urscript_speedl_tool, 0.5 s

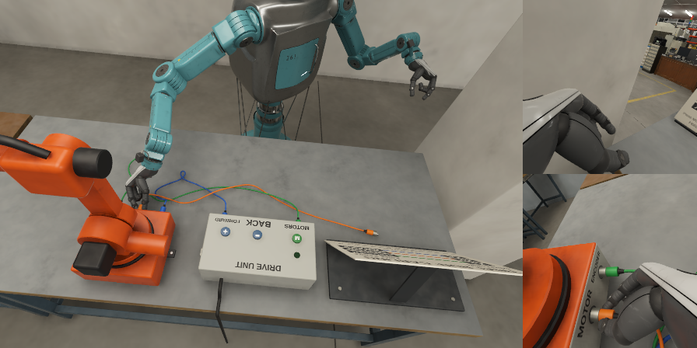R -337 832 443, 19 54 -82, -86 49 12, 2, tips 11 36 123, 16 61 125, 7 45 63. L 651 679 887, -30 58 -76, -93 0 37, 17, tips 15 -25 125, 16 -69 126, 6 -44 74. Base. Camera 886, 5 81 58, 100 -6 0

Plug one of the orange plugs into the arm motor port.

speedl(in_tool([-0.011, 0.009, -0.015, 0.00, 0.00, 0.00]), a=5) # right
rq_move(255) # right
set_thumb([0.000, 0.000, 0.000]) # right
set_index([0.000, 0.000, 0.000]) # right
set_middle([0.000, 0.000, 0.000]) # right
speedl(in_tool([0.000, 0.000, 0.000, 0.00, 0.00, 0.00]), a=5) # left
rq_move(212) # left
set_thumb([0.000, 0.000, 0.000]) # left
set_index([0.000, 0.000, 0.000]) # left
set_middle([0.000, 0.000, 0.000]) # left
set_base([0.000, 0.000, 0.002])
